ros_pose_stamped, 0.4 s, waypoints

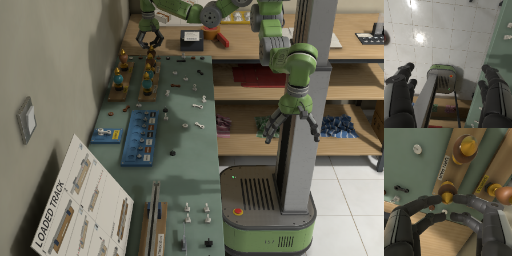R 555 -333 100, 0 1 -100, 92 39 1, 17, tips 18 -17 131, 18 16 131, -18 11 129, -18 -11 129. L 54 565 210, 0 0 -100, 100 7 0, 126, tips 18 74 147, 18 -74 147, -18 -74 147, -18 74 147. Base. Camera 348 1728 1016, 0 -83 -56, -100 0 -1
right_pose: {position: {x: 0.5554, y: -0.3333, z: 0.1001}, orientation: {x: -0.554, y: -0.832, z: -0.005, w: 0.001}}
right_gripper: {position: 0.0173}
right_thumb: {thumb_x: 0.0181, thumb_y: -0.0175, thumb_z: 0.1307}
right_index: {index_x: 0.0184, index_y: 0.0158, index_z: 0.1309}
right_middle: {middle_x: -0.0184, middle_y: 0.0109, middle_z: 0.1292}
right_ring: {ring_x: -0.0184, ring_y: -0.0114, ring_z: 0.1293}
left_pose: {position: {x: 0.0540, y: 0.5651, z: 0.2096}, orientation: {x: 0.683, y: 0.730, z: 0.001, w: 0.001}}
left_gripper: {position: 0.1261}
left_thumb: {thumb_x: 0.0184, thumb_y: 0.0740, thumb_z: 0.1466}
left_index: {index_x: 0.0184, index_y: -0.0741, index_z: 0.1465}
left_middle: {middle_x: -0.0184, middle_y: -0.0741, middle_z: 0.1465}
left_ring: {ring_x: -0.0184, ring_y: 0.0741, ring_z: 0.1465}
base: {forward: 0.0000, left: 0.0000, turn_left: 0.000}

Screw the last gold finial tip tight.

right_pose: {position: {x: 0.5397, y: -0.3342, z: 0.0978}, orientation: {x: -0.853, y: -0.522, z: -0.002, w: -0.003}}
right_gripper: {position: 0.0023}
right_thumb: {thumb_x: 0.0181, thumb_y: -0.0153, thumb_z: 0.1299}
right_index: {index_x: 0.0184, index_y: 0.0124, index_z: 0.1295}
right_middle: {middle_x: -0.0184, middle_y: 0.0092, middle_z: 0.1286}
right_ring: {ring_x: -0.0184, ring_y: -0.0102, ring_z: 0.1287}
left_pose: {position: {x: 0.0543, y: 0.5651, z: 0.2096}, orientation: {x: 0.683, y: 0.730, z: 0.000, w: 0.001}}
base: {forward: 0.0000, left: 0.0001, turn_left: 0.000}
